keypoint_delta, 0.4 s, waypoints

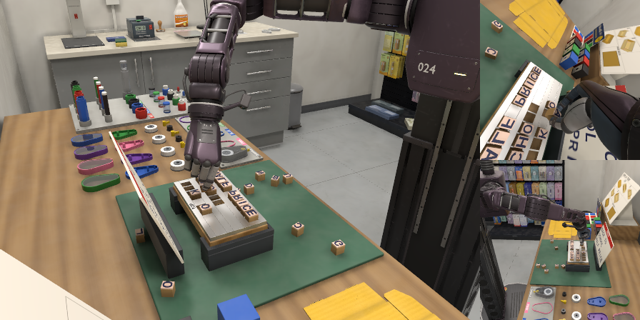R -66 365 616, -21 96 16, 14 19 -97, 4, tips 13 28 104, 13 51 105, 6 38 53, -9 35 47, -18 35 43. Base. Camera 491, 0 46 89, 100 0 0

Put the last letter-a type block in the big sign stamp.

R462509551492499496502499509t501513496i502488496m500500500r501499501l501499501 B500500500
